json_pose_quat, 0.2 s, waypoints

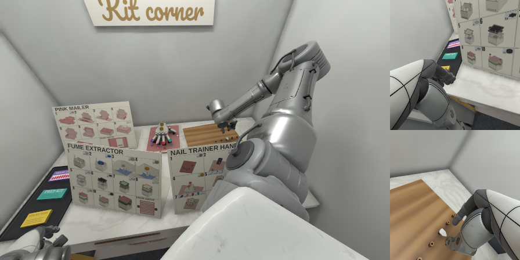R 324 -687 105, 1 0 -100, -42 -91 0, 14, tips 15 30 134, 16 73 136, 7 47 80, -10 43 71. L 468 134 133, 0 0 -100, -100 0 0, 104, tips 9 10 133, 25 -112 135, 6 -113 135, -11 -113 131. Base. Head -53 41. Camera 104 -70 660, 45 -60 -66, -80 -61 0
{"right": {"position": [0.324, -0.687, 0.105], "rotation": [0.000, -0.977, 0.213, -0.004], "gripper": 0.014, "thumb": [0.015, 0.030, 0.134], "index": [0.016, 0.073, 0.136], "middle": [0.007, 0.047, 0.080], "ring": [-0.010, 0.043, 0.071]}, "left": {"position": [0.468, 0.134, 0.133], "rotation": [0.000, 0.707, -0.707, -0.001], "gripper": 0.104, "thumb": [0.009, 0.010, 0.133], "index": [0.025, -0.112, 0.135], "middle": [0.006, -0.113, 0.135], "ring": [-0.011, -0.113, 0.131]}, "base": [0.000, 0.000, 0.000], "head": [-0.919, 0.720]}

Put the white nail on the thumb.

{"right": {"position": [0.302, -0.699, 0.089], "rotation": [0.000, -0.957, 0.289, 0.003], "index": [0.017, 0.073, 0.136], "ring": [-0.011, 0.043, 0.071]}, "head": [-0.917, 0.721]}
